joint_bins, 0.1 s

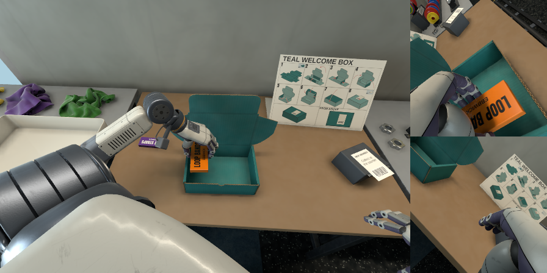R joints 18 66 -32 121 78 -44 -19, 459 -213 155, 13 16 -98, 58 79 21, 96, tips 15 -12 123, 21 106 124, 4 107 125, -13 107 121, -28 104 102. L joints -15 46 13 126 70 -77 -30, 383 306 130, -1 0 -100, -66 75 1, 53, tips 15 -14 125, 21 -82 125, 4 -83 125, -12 -83 122, -27 -79 109. Torso joints 742. Base. Head 40 50. Camera 109 50 669, 49 41 -77, 64 -77 0

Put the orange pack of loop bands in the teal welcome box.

128 128 128 128 128 128 128 255 128 128 128 128 128 128 128 128 128 128 128 128 128 128 128 152 119 104 120 116 125 135 101 128 128 128 128 128 128 128 128 128 128 128 128 128 128 128 128 128 128 128 128 128
